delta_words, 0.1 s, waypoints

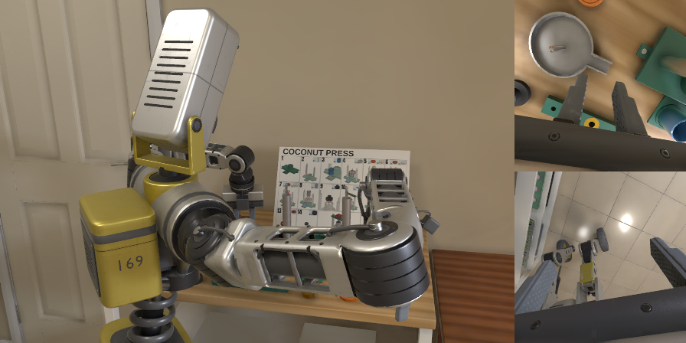R 205 505 837, 0 100 0, 37 0 -93, 110. L -55 591 1383, 1 98 20, 100 -1 -1, 30. Base. Camera 720, -1 30 95, 100 3 0

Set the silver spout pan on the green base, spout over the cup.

R right 0 tipaway 0 L left 60 up 3 away 26 tipnear 8 ccw 9 B500500501
